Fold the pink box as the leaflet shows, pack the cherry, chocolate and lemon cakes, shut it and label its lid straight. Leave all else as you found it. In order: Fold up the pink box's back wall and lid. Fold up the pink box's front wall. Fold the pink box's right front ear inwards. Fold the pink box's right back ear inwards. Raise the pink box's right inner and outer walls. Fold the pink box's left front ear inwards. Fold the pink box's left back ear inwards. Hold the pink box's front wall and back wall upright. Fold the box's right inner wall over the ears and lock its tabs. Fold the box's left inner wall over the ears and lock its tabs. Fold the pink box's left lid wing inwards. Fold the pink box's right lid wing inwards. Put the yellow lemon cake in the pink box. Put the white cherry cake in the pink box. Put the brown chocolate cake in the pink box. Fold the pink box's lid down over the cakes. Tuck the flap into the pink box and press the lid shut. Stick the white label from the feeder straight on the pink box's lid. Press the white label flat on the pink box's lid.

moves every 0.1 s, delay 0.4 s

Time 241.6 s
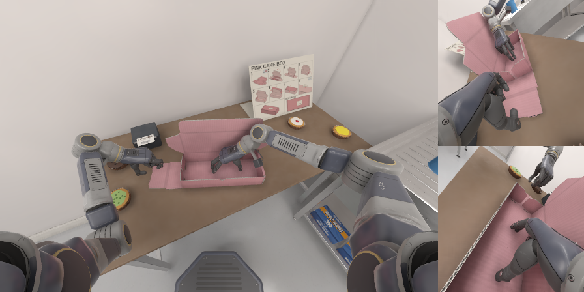C550 R510658348496600497400496495096t515487622i524606624m506607625r490540566l479539560e594591305 L433649340518598500405518473027t516482607i516424608m506457574r490460566l479461559e428631273 E500550

Rm500473502 L499519501501505502500
Rt499504501 L500512500
Rm500479502 L501504500500501501500
Rm500481502 L501500500
Rm500485502
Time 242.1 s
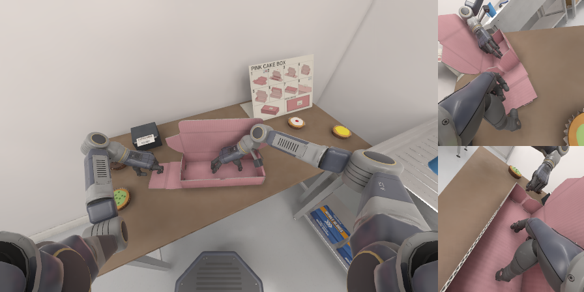C550 R510658348496600498400496495096t515488622i524606624m507603625r490540566l479539560e594591305 L430658341512599501401512493027t516482607i516424608m506457574r490460566l479461559e425629276 E500550

Rm500488502
Rt500504501m500490503
Rm500491503 L501499501
Rm500493503
Rm500494503
Rm500496503
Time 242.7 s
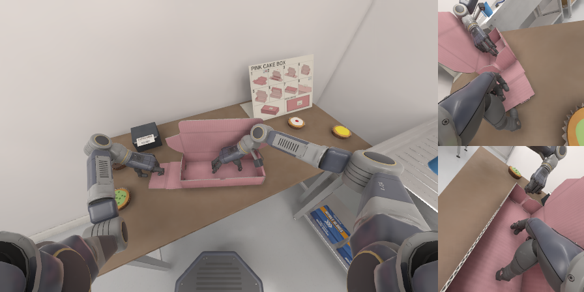C550 R510658348496600498400496494096t514489622i524606624m507597626r490540566l479539560e594591305 L430660341511599500401511495027t516482607i516424608m506457574r490460566l479461559e425629276 E500550

Rm500497502
Rt501502500m500498502
Rt501501500m500500502
Rm499501502
Rm499502502
Rm499503502
Rm499504502 L501501501
Rt502500500m499506502 L503503501
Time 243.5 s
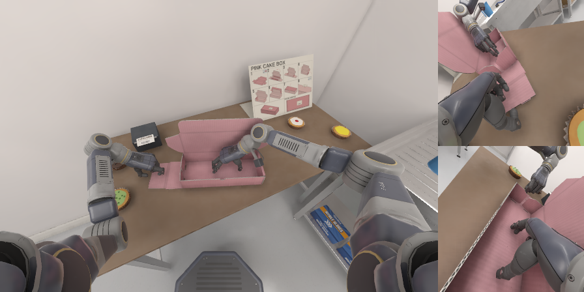C550 R510658348496600498400496494096t515491623i524606624m507600626r490540566l479539560e594591305 L430659341511599500401511495027t516482607i516424608m506457574r490460566l479461559e425629276 E500550

Rt502500500m499507501 L505505500
Rm499508501 L503506500
Rm499509501 L501506501
Rm499509500 L500505501
Rt503499500m499510500 L500503500
Rm499511500 L501501500
Rt503499500m499512500 L502501500
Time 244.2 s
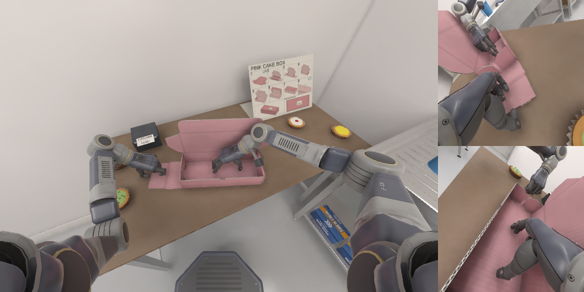C550 R510658348497600498400497494096t515492623i524606624m506601626r490540566l479539560e594591305 L432661342511599500401511495027t516482607i516424608m506457574r490460566l479461559e425629276 E500550

Rm499513499 L505501500
Rm499514499 L506501500
Rm499515499 L506501501
Rt504499500 L507501501t501498499
hold
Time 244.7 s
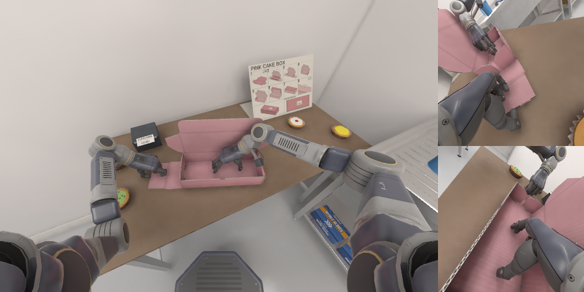C550 R510658348497600498400497494096t515493623i524606624m506602626r490540566l479539560e594590305 L432662342510599500401510495027t516483607i516424608m506457574r490460566l479461559e426629275 E500550

Rm500505500 L505501500500500499500t500496498
Rm500501500 L505499499
Rm500498501 L505497499500500498500t500495498
Rm500495502 L505496500
Rm500492502 L505495500500501498500t499495498
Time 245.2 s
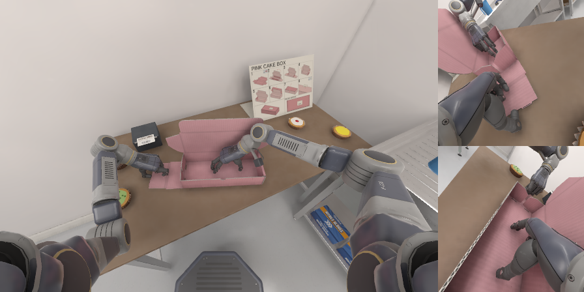C550 R511658348498600498400498494096t515491623i524606624m506614625r490540566l479539560e594590306 L434662342510599501401510494029t517485607i516424608m506457574r490460566l479461559e427630275 E500550

Rm500489503 L504494500500501497500t499495498
Rm500487503 L504493500500500496500t498495498
Rt502504501m500485504 L504492501500500496500
Rm500484504 L505490501501501495500
Rm500482504 L505489500501500494500t499497498
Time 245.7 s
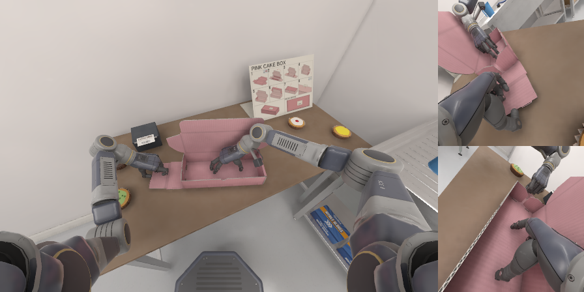C550 R511658348499600497400499494096t516488622i524606624m506618623r490540566l479539560e594590306 L435660342512599501401512494028t517483607i516424608m506457574r490460566l479461559e427630275 E500550

Rt501505501i499500500m500481504 L505488500502500492500
Rt500505501m500479504 L507488501503501491500t499498499
Rm500478504 L508487501504501491500t499499500e497500498
Rm500476504 L510487501504500490500t499500500e494500495
Ri500501499m500475504 L511488500504500490500e494500494
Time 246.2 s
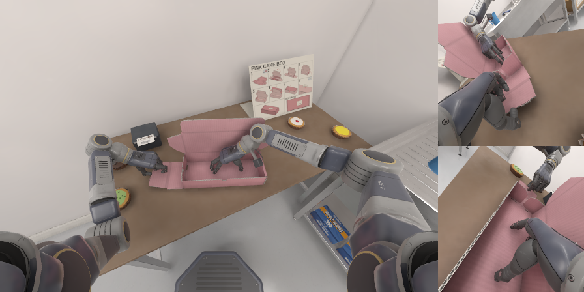C550 R511659348499600497400498494096t517487622i524606624m506615623r490540566l479539560e594590306 L436655342521598502402521494025t516481606i516424608m506457574r490460566l479461559e427629276 E500550

Rt499506501m500473504 L513488500504501490500t498500500e496501494
Rm500472504 L515489500504501491500t499500500e497502494
Rm500471504 L515491501504501493500t499501500e499502494
Rt499506502i500500501m500471504 L515492501504501496500e502502496
Rt498505501m500473503 L515490501503500497500e503502497
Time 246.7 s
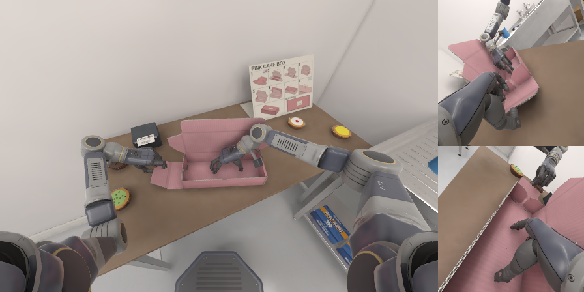C550 R510659348498600497400498494096t516486622i523605624m506614623r490540566l479539560e594590306 L439648342538592509408538497025t516481606i516424608m506457574r490460566l479461559e425629274 E500550

Rm500475503 L514487501502500498500t500501501e503502499
L515485500501501498500
Rm500480503 L515486500
L510492501500500499500
Rt498504501m500485503
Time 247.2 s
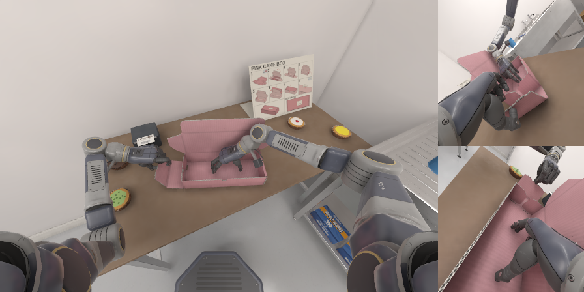C550 R510658348496600497400496494096t516487622i523606624m506605625r490540566l479539560e594591305 L447642342547587514412548501026t515481606i516424608m506457574r490460566l479461559e424630272 E500550

Rm500487503 Lt501500500
Rm500489503
Rm501491503
Rm501493503 Lt501500499
Rt498504501m501494503
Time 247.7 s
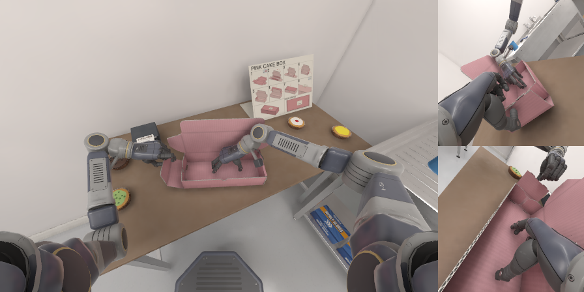C550 R510658348496600498400496494096t516489622i523606624m506598626r490540566l479539560e594591305 L452637343549586515413550502027t515482607i516424608m506457574r490460566l479461559e426631272 E500550

Rm501495502
Rm501497502
Rm501498502
Rt497502500m501499502
Rm500500502 Lt500499500
Rm500501502
Rm501502502
Rm501503502
Rt498502500m501504501
Rm501505501
